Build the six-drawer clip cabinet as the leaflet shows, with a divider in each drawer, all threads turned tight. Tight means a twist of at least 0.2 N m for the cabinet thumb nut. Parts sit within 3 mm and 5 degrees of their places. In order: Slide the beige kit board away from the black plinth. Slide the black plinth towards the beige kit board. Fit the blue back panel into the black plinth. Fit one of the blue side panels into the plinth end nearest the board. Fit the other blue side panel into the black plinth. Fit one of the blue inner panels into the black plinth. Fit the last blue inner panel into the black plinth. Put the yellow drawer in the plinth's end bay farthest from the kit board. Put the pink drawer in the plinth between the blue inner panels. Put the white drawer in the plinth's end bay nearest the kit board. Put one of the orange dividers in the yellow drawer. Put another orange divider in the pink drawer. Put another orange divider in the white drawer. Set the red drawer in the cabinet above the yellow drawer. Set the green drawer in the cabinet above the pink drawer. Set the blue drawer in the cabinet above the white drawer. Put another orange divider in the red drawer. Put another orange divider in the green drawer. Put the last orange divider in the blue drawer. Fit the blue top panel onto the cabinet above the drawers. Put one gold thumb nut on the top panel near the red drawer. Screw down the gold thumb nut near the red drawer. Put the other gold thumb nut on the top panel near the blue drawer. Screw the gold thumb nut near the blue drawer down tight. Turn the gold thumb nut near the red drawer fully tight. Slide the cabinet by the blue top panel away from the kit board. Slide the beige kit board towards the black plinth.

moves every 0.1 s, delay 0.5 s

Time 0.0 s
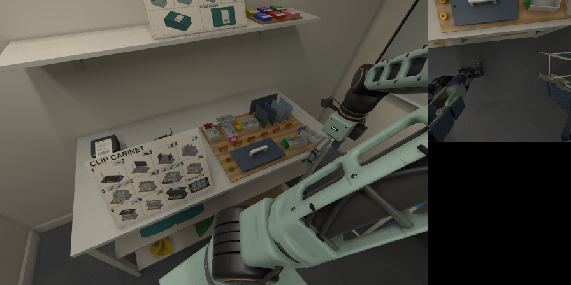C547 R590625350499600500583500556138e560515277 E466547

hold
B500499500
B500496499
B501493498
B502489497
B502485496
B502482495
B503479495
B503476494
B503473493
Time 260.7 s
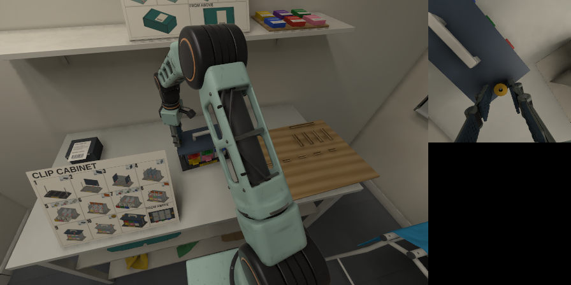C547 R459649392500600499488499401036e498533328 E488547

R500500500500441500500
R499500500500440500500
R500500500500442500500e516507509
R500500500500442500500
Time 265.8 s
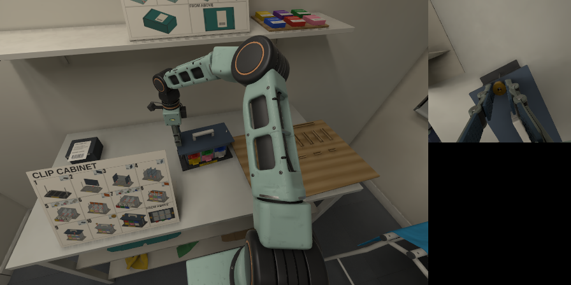C547 R459649392500600499508501600025e521543341 E488547

R500499502500555500500
R500499502500555500500e488494493
R500499502500555500500
R500499502501556500500
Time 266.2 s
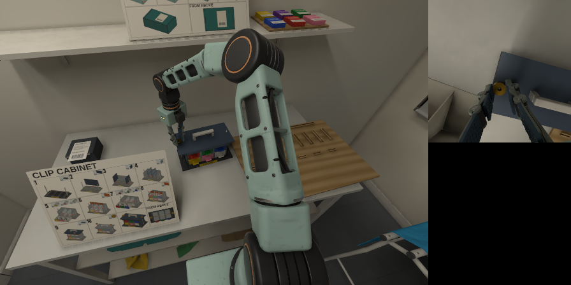C547 R459649392499600499579501561025e516539338 E488547

R500499502501555500500
R500499502501555500500
R500499502501555500500e487496493
R501499502500555500500
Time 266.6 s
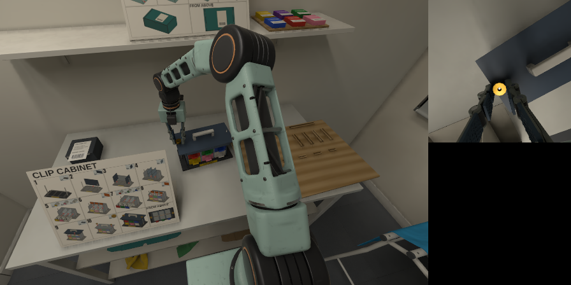C547 R459649392499600499599501483025e510536335 E488547

R501499502500555500500
R501499502500551499500
R500499502500532499500
hold
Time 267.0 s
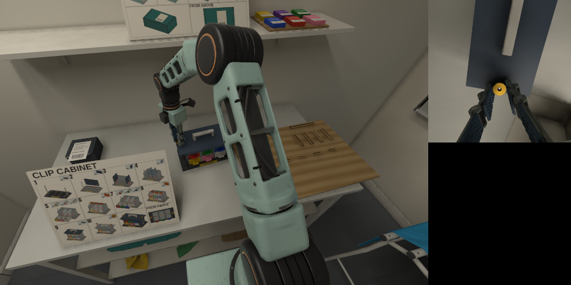C547 R459649392499600499555500417025e504534331 E488547

hold
hold
R500500500500500500500
hold
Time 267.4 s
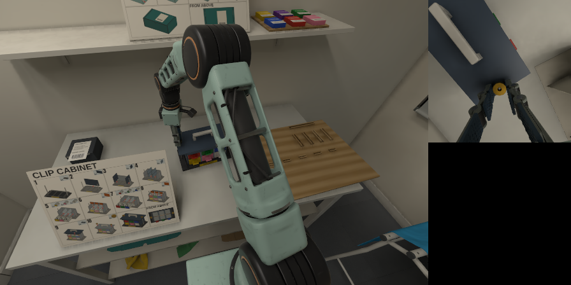C547 R459649392499600499490499401025e499533328 E488547

hold
hold
R500500500500500500510
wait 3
R500500500500490500500
R501500501500467500500
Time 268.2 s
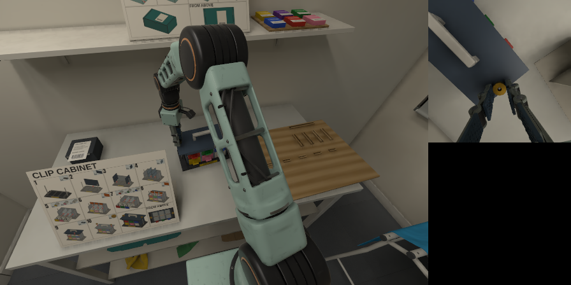C547 R459649392499600499488499401028e498533328 E488547

R501500501500449500500
R500500500500442500500
R500500500500441500500
R500500500500441500500e517504509
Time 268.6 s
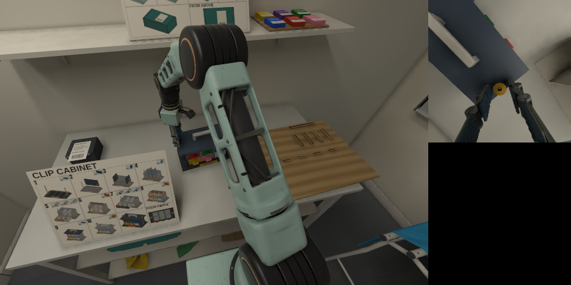C547 R459649392499600499493499400036e499533328 E488547

R500500500500441500500
R500500500500441500500
R500501500500441500500
R500500500500442500500e517508509
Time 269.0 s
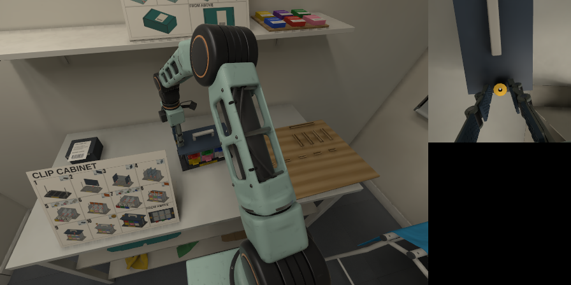C547 R459649392500600499568500427035e504534331 E488547

R500501499500441500500
R501500500500441500500
R500500500499440500500
R500500500499441500500
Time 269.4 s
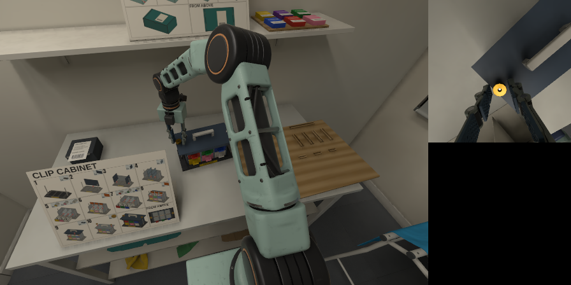C547 R459649392500600499598500518035e511536335 E488547

R500501500500441500500e514511509
R500500500500441500500
R500500500500442500500
R499500500500441500500
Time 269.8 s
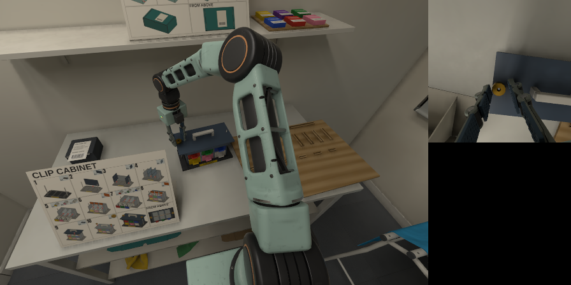C547 R459649392500600499558501582035e517540339 E488547

R500501500500441500500e513513508
R500500500500442500500
R500500500500441500500
R499500499500440500500e511514507
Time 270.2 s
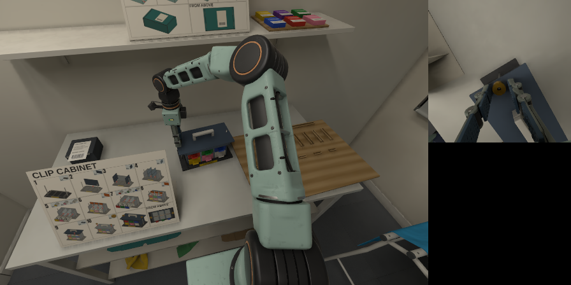C547 R459649392500600499473501596035e523545342 E488547

R500500500500441500500
R501501500500441500500
R500500500500441500500
R499500500500441500500e508515506
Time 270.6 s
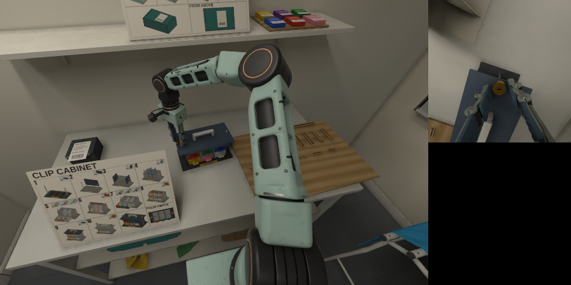C547 R459649392500600500408500540035e527550345 E488547

R500500500500450500485
R500501500500473500500
hold
hold
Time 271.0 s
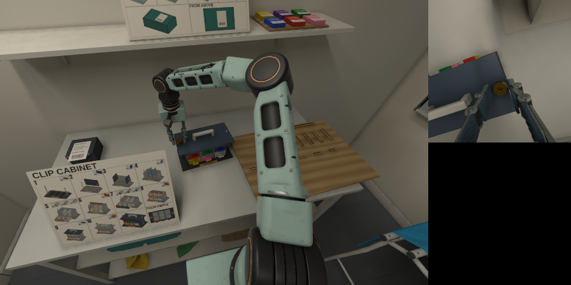C547 R459649392500600500411500455035e531555348 E488547

hold
R500500501500500500494
hold
hold
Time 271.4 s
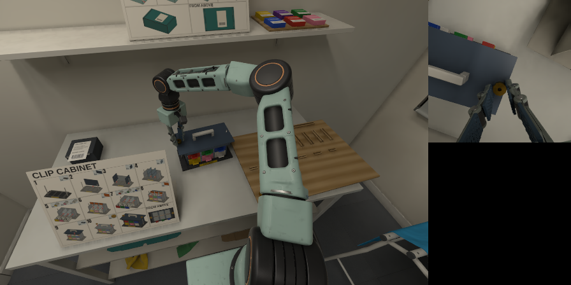C547 R459649392500600500441500419025e533559349 E488547

R500500501500523500500
R500500501500546500500
R500500501500555500500e494490496
R500500501500555500500
R500499501500556500500
R500499501500556500500
R500499501500554500500e492489495
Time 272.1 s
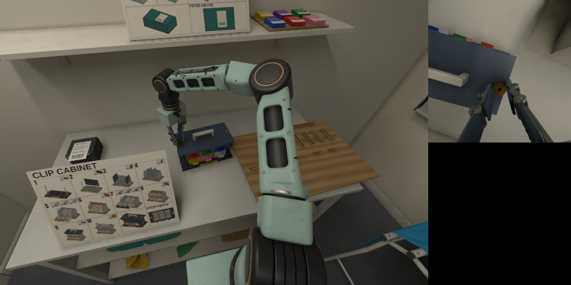C547 R459649392500600500424500435025e532556348 E488547

R500499501500555500500
R500499501500555500500
R500499501500556500500
R500499501500555500500e490490494
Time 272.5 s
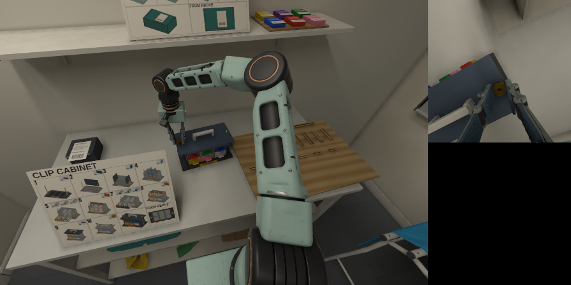C547 R459649392500600499402500522025e528551346 E488547

R500499501500555499500
R500499501500555499500
R500499501500555500500
R500499501500555500500e489491493
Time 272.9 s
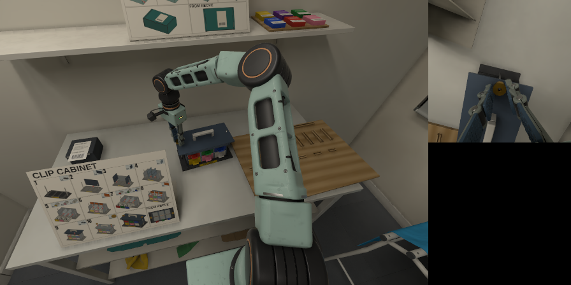C547 R459649392500600499441501581025e524546343 E488547

R500499501500556500500
R500499501500555500500
R500499501500555500500
R500499502500555500500e488493493
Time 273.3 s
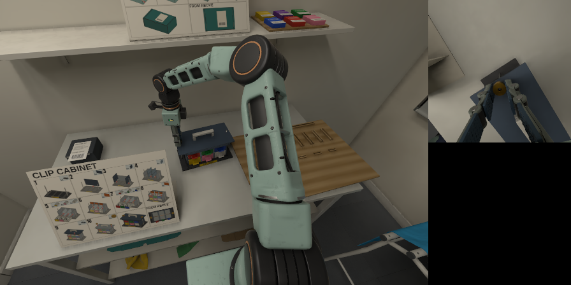C547 R459649392500600499519501598025e519542340 E488547

R500498502500555500500
R500498502500555500500
R500498502500555500500
R500498502501554499500
